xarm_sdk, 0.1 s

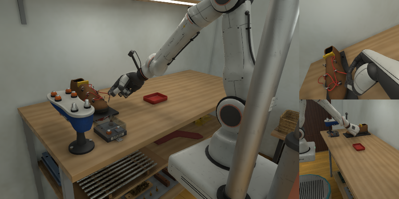R 633 199 74, 13 77 -63, 91 -34 -22, 0, tips 24 59 155, 26 76 158, 9 63 94, -14 59 84, -31 57 77. Base. Camera -253 597 445, 75 -55 -37, -58 -82 4
arm.set_servo_cartesian([633.4, 199.4, 74.0, -160.5, -48.5, 54.9])
arm.set_gripper_position(0)
arm.move_thumb(24.3, 59.3, 155.3)
arm.move_index(26.4, 75.8, 158.1)
arm.move_middle(8.9, 62.9, 94.2)
arm.move_ring(-14.4, 59.1, 84.3)
arm.move_little(-30.6, 57.4, 76.7)
base.move(0.0, 0.0, 0.0)

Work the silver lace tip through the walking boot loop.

arm.set_servo_cartesian([629.4, 197.2, 74.2, -156.8, -44.0, 51.9])
arm.set_gripper_position(1)
arm.move_thumb(25.3, 63.8, 152.8)
arm.move_index(27.4, 68.9, 154.1)
arm.move_middle(8.9, 63.9, 91.2)
arm.move_ring(-14.5, 59.7, 82.1)
arm.move_little(-30.2, 58.5, 73.6)
base.move(0.1, 0.0, 0.0)
